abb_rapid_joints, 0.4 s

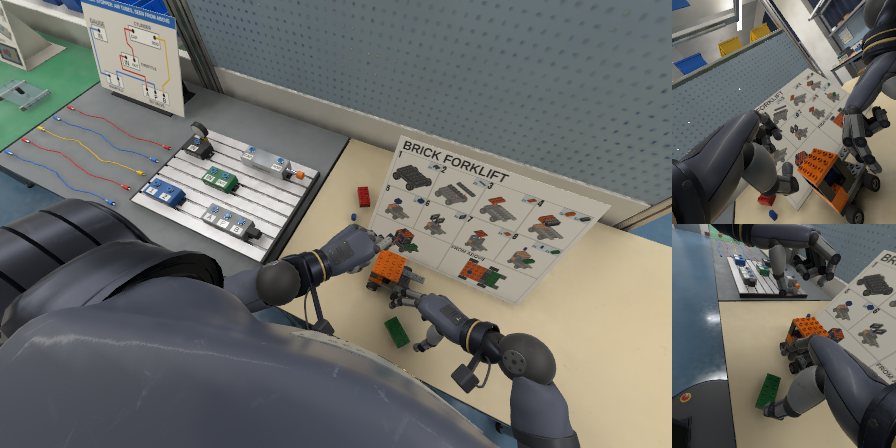R joints -26 25 -15 131 50 -67 -19, 244 -79 881, -25 30 -92, 66 75 6, 80, tips 15 -1 125, 24 94 126, 6 94 125, -10 40 66, -21 39 60. L joints -23 34 -38 137 -22 -26 33, 333 35 968, 50 -36 -79, -64 46 -62, 23, tips 17 -21 106, 17 -74 108, 6 -44 74, -10 -40 66, -21 -39 60. Torso joints 801. Base. Head 25 62. Camera 108 27 1494, 43 20 -88, 42 -91 0
T_ROB_R: MoveAbsJ [-25.8,25.3,-14.6,131.1,49.8,-67.4,-18.7], vmax, fine, tool0;
T_ROB_R: g_MoveTo 79.7;
T_ROB_R: Set_thumb [15.1,-0.6,124.6];
T_ROB_R: Set_index [23.5,94.2,125.9];
T_ROB_R: Set_middle [6.2,94.0,125.4];
T_ROB_R: Set_ring [-9.9,40.2,66.1];
T_ROB_R: Set_little [-21.3,39.0,59.6];
T_ROB_L: MoveAbsJ [-23.0,34.0,-37.9,136.8,-22.0,-26.2,32.7], vmax, fine, tool0;
T_ROB_L: g_MoveTo 23.1;
T_ROB_L: Set_thumb [16.6,-20.5,106.3];
T_ROB_L: Set_index [16.6,-73.7,107.9];
T_ROB_L: Set_middle [6.3,-43.6,74.2];
T_ROB_L: Set_ring [-9.9,-40.1,65.8];
T_ROB_L: Set_little [-21.4,-38.9,59.5];
Set_torso [801.4];
Set_base [0.0,0.0,0.0];
Set_head [25.0,62.0];

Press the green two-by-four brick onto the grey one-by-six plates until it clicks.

T_ROB_R: MoveAbsJ [-23.4,25.3,-17.9,125.1,50.6,-68.1,-20.7], vmax, fine, tool0;
T_ROB_R: Set_thumb [15.2,-0.3,124.4];
T_ROB_R: Set_index [23.5,94.3,125.9];
T_ROB_R: Set_middle [6.2,94.0,125.3];
T_ROB_R: Set_ring [-9.8,40.3,65.6];
T_ROB_R: Set_little [-21.0,39.1,59.7];
T_ROB_L: MoveAbsJ [-28.6,32.1,-34.0,135.5,-26.5,-19.2,34.1], vmax, fine, tool0;
T_ROB_L: g_MoveTo 23.4;
T_ROB_L: Set_thumb [16.2,-20.2,106.8];
T_ROB_L: Set_index [16.6,-73.7,108.1];
T_ROB_L: Set_middle [6.3,-43.3,74.7];
T_ROB_L: Set_ring [-9.9,-40.0,65.9];
T_ROB_L: Set_little [-21.2,-38.9,59.6];
Set_head [24.8,62.0];
